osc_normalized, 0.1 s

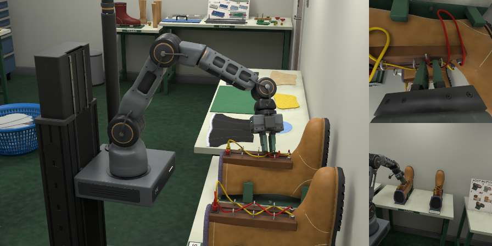R 556 -43 172, 19 -48 -86, 93 36 1, 13. Base. Camera 668 -1458 799, -25 90 -36, 96 26 0

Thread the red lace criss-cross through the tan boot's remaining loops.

[0.000, 0.000, 0.000, 0.000, 0.000, 0.000, 1.00, 0.000, 0.000, 0.000]
